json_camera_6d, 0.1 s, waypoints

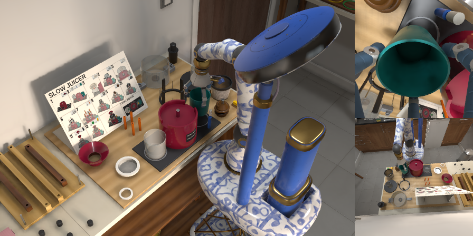R 101 -95 1890, -1 70 71, -71 49 -50, 89, tips 0 -54 147, 45 25 146, -45 25 146. Base. Camera 1433, 0 -70 -72
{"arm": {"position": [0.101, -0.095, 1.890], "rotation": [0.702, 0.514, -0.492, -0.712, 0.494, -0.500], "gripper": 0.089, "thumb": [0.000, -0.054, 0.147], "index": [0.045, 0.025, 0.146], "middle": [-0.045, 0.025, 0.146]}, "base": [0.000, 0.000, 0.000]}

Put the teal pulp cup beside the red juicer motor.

{"arm": {"position": [0.105, -0.082, 1.904], "rotation": [0.709, 0.514, -0.483, -0.706, 0.502, -0.500], "gripper": 0.074, "thumb": [0.000, -0.047, 0.146], "index": [0.033, 0.019, 0.146], "middle": [-0.032, 0.019, 0.146]}, "base": [0.000, 0.000, 0.000]}
